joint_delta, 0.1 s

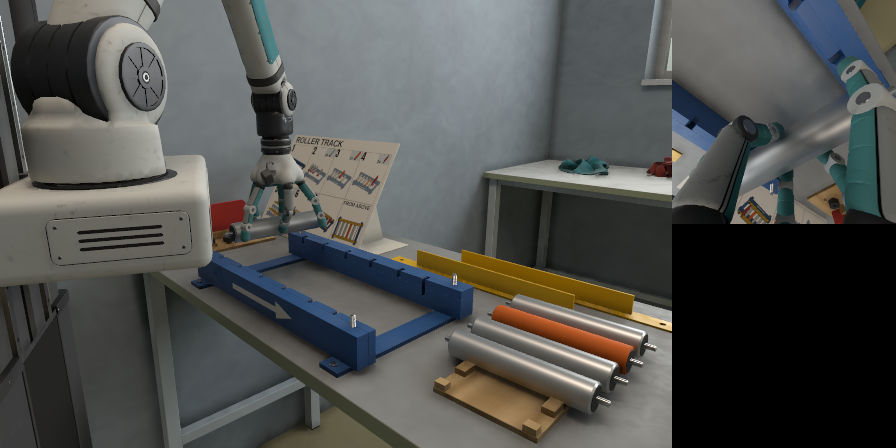R joints -58 29 119 1 32 -50, 301 392 121, 0 1 -100, -30 95 1, 50, tips 0 -13 145, 86 -28 146, 23 36 151, -23 36 150, -86 -28 146. Torso joints 732. Base. Camera 167 -577 378, 25 93 -26, 97 -26 -2

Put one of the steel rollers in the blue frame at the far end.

R460550444496508482485t500513492i500500500m496490498r503490498l500500500
